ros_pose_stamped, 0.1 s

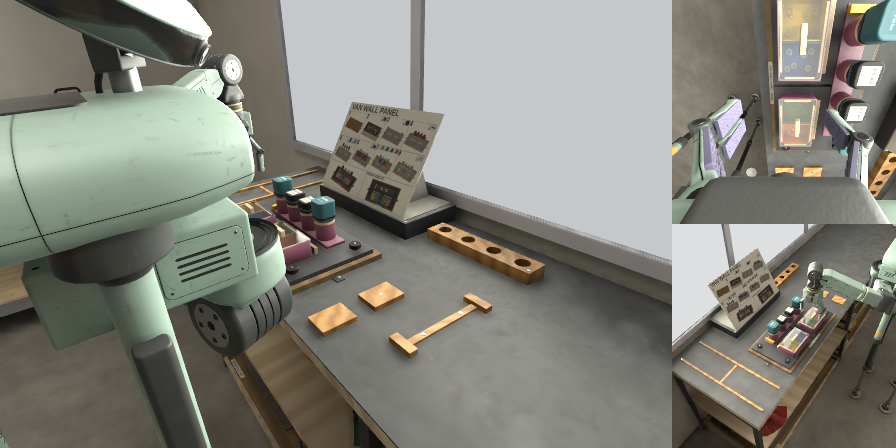R 421 484 223, 0 0 -100, 100 -1 0, 100. Base. Camera 97 -482 514, 48 77 -42, 83 -55 -7
pose: {position: {x: 0.4208, y: 0.4844, z: 0.2229}, orientation: {x: -0.711, y: -0.703, z: -0.002, w: 0.001}}
gripper: {position: 0.0997}
base: {forward: 0.0000, left: 0.0000, turn_left: 0.000}

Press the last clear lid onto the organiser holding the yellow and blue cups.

finished: true
